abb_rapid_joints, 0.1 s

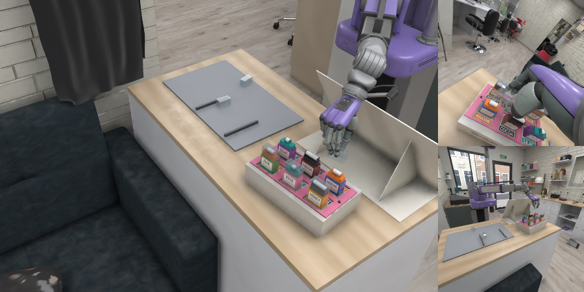R joints -35 95 127 -17 -52 36, 678 411 1087, 12 17 -98, 98 11 14, 20, tips 15 29 122, 23 64 123, 6 65 123, -8 29 67, -16 31 58. Torso joints 709. Base. Camera 1453 959 1869, -44 -61 -65, -82 58 1
MoveAbsJ [-35.1,95.4,127.4,-16.9,-52.2,36.3], vmax, fine, tool0;
g_MoveTo 20.3;
Set_thumb [15.0,29.1,122.2];
Set_index [23.4,64.2,123.1];
Set_middle [6.3,64.6,122.9];
Set_ring [-8.1,28.7,67.0];
Set_little [-16.4,30.8,58.3];
Set_torso [708.8];
Set_base [0.0,0.0,0.0];

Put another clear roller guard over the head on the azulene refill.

MoveAbsJ [-35.6,93.1,128.4,-17.7,-49.9,37.7], vmax, fine, tool0;
g_MoveTo 5.4;
Set_thumb [15.9,37.6,120.1];
Set_index [23.3,59.7,122.4];
Set_middle [6.6,61.3,121.7];
Set_ring [-8.3,28.8,65.4];
Set_little [-15.9,30.8,59.9];
Set_base [0.2,-0.2,0.0];
